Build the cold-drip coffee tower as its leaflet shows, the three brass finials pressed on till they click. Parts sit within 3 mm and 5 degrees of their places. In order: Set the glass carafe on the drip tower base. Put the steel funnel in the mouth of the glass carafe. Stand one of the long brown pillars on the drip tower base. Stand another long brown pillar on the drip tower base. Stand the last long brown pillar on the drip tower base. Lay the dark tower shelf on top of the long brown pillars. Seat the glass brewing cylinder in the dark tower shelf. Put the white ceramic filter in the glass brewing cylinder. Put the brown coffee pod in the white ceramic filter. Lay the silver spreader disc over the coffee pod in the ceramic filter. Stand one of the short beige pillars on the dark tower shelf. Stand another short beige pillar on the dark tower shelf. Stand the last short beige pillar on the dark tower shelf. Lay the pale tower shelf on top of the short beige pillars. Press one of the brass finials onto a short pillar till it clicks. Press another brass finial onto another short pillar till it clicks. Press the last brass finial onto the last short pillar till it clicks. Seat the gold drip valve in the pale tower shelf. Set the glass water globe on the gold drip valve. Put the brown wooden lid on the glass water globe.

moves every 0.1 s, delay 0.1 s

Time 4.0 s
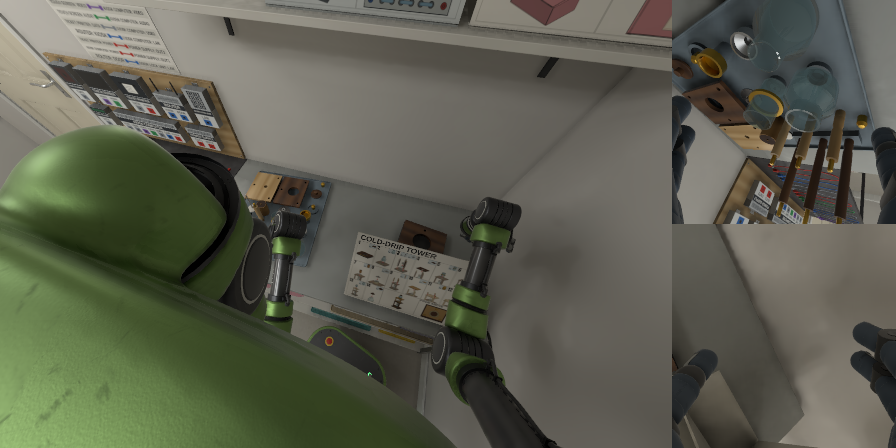C558 R627663335568573496561440448099t500441646i512557647m488557647e569642253 L449679348486584553430529435126t500575645i512426647m488426647e460649247 E536558

hold
hold
R499497496501502500500 L507496504503501500500
R499494493503505500500 L515492510506502499500
R499490490505509501500 L529488516510504497500
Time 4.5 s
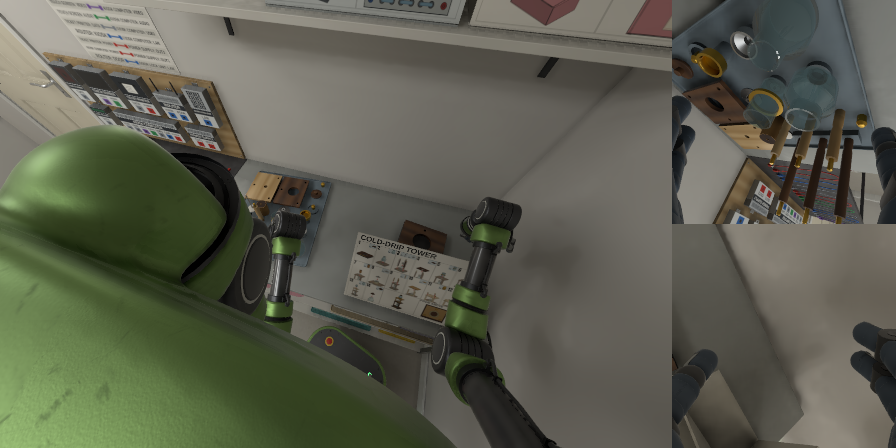C558 R626662334568573496561441447099t500441646i512557647m488557647e569642252 L450678348486583554429530436126t500575645i512426647m488426647e459649247 E536558

R499486487506511502500 L540487517511505494500
R498483485508514503500 L551492510510507492500
R498482483509515503500 L556500498508507490500
R498482482509516503500 L552512482503507489500
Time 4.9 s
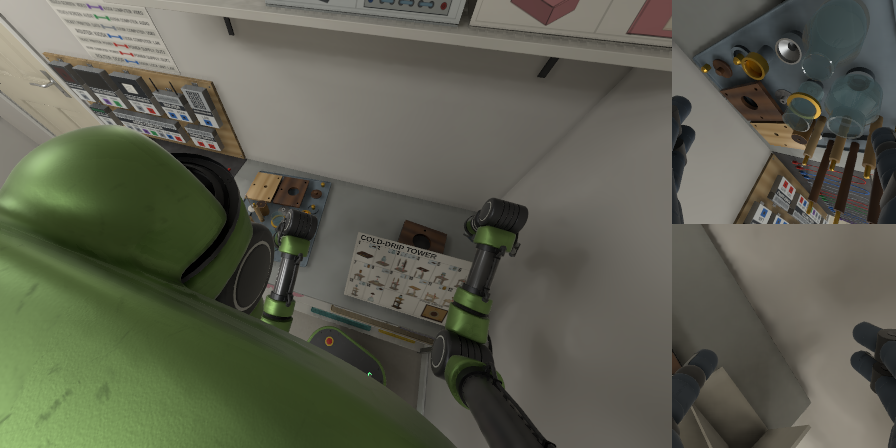C558 R626657330565575492554447434099t500441646i512557647m488557647e569643250 L464674354495576564428542445126t500575645i512426647m488426647e453649249 E536558

R498482481509516503500 L543522468498506489500
R498481480509516503500 L530529457493505490500
R498481481510516503500 L519533450490503492500
R499482481510516503500 L508534446487502494500
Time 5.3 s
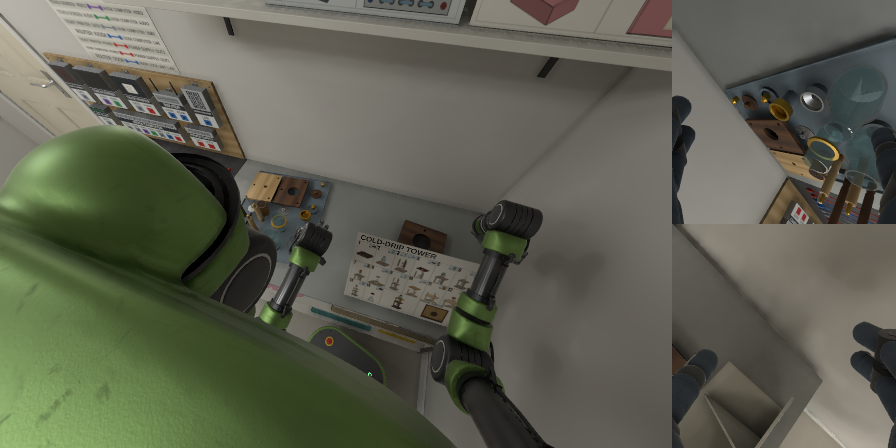C558 R625651323560579489541457420099t500441646i512557647m488557647e569644248 L479682343508578563430549448126t500575645i512426647m488426647e443646243 E536558

R499483481510516504500 L501534445486501495500
R499483480510516504500 L495532444486499496500
R499482480510516504500 L490530444486498497500
R499482480510516504500 L486528443485498499500
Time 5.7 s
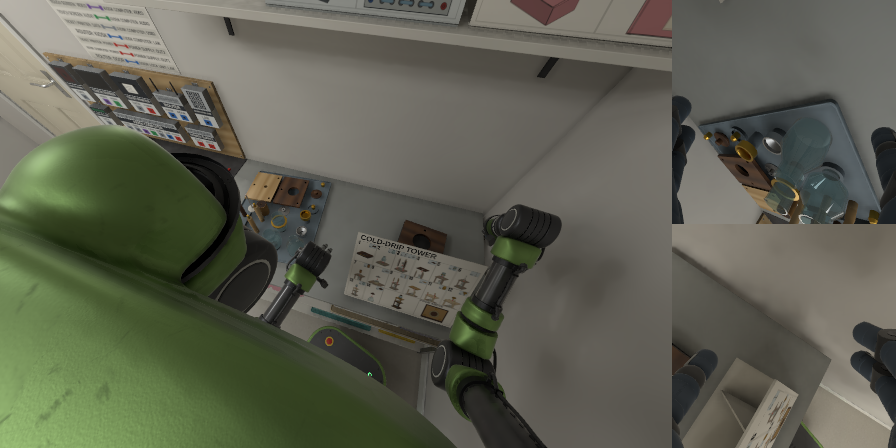C558 R625645317554583488526470408099t500441646i512557647m488557647e569645245 L480694324512586550433544441126t500575645i512426647m488426647e434639235 E536558

R500482480510516503500 L483525443485498499500
R500483479510516503500 L482522443485497500500
R500483479510516503500 L480520443485496500500
R499483479510516504500 L479518443485496501500
